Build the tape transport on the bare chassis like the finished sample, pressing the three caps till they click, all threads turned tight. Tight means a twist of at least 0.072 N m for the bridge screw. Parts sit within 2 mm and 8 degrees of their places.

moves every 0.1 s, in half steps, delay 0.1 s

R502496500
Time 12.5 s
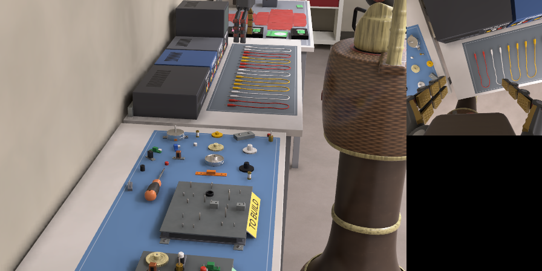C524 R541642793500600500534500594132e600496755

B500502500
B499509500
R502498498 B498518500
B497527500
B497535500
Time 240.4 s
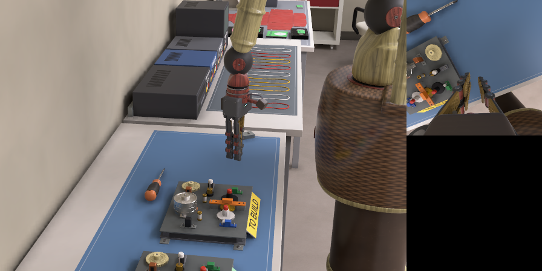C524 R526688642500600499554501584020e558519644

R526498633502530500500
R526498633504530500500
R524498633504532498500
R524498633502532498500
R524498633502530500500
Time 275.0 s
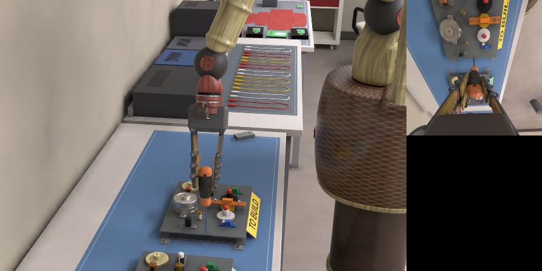C524 R501669560496596472599500485031e556515606

R504496502532500496500
R504496502526500497500
R504496504520500497500
R502496502514500499500
R502494496
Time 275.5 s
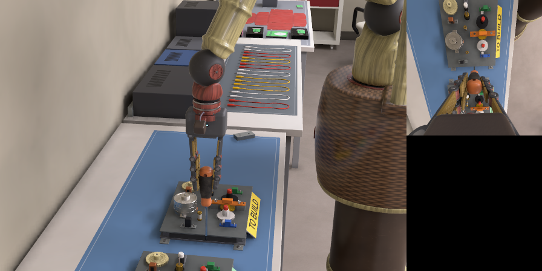C524 R502669559500600497599500485031e556516597

R502494494
R502494496
hold
hold
R504480500
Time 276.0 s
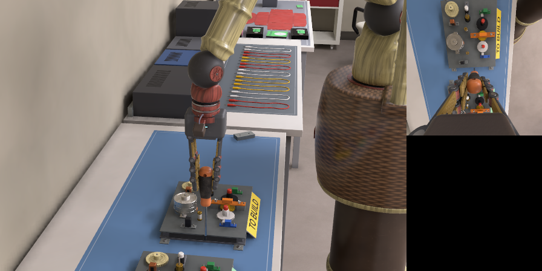C524 R501668558500600500599500485031e556517595

R504466500500496500500
R502462500500474500500
R504470504500446500500
R504470506500418500500
R504468510500402500500
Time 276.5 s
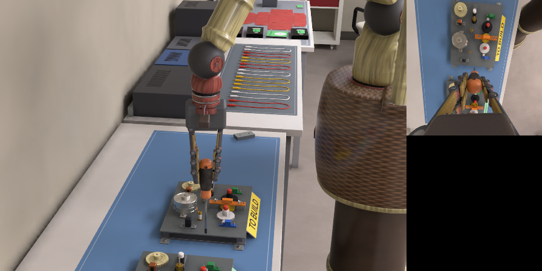C524 R501663558500600500600500504031e558513597

R505468516500392500500
R507472522500388500500
R511476527500388500500
R509478528500388502500
R509484530500388502500
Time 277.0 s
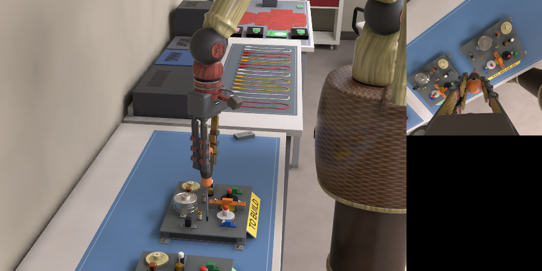C524 R502656562500600500553500584031e562508601

R508486532502388500500
R508490532502388500500
R510492533502388500500
R510494533500388500500
R510492533500386500500
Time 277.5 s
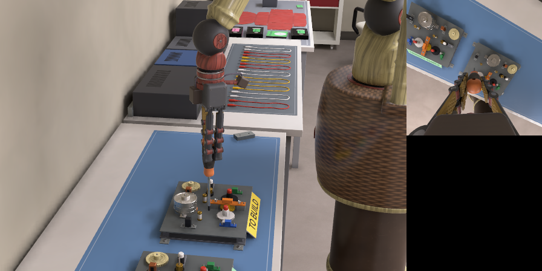C524 R504654570500600500456500590031e564504606

R510494535500386500500
R510496535502388500500
R508496534500388500500
R508496532500388500500
R510498535500388502500
